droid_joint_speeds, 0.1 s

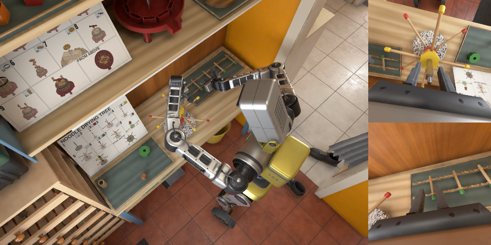R joints 55 54 -77 106 17 -62 -101, 556 -271 128, 75 -14 -64, -18 -98 0, 26. L joints 98 7 -93 64 -82 91 -136, 522 12 261, 0 0 -100, 21 98 0, 42. Torso joints 489. Base. Camera 41 527 1471, 29 -33 -90, -78 -62 -2

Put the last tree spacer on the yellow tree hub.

[0.00, 0.00, 0.00, 0.00, 0.00, 0.00, 0.00, 0.77, 0.02, 0.03, 0.01, 0.07, 0.01, 0.02, 0.04, 0.62, 0.000, 0.000, 0.000, 0.00]
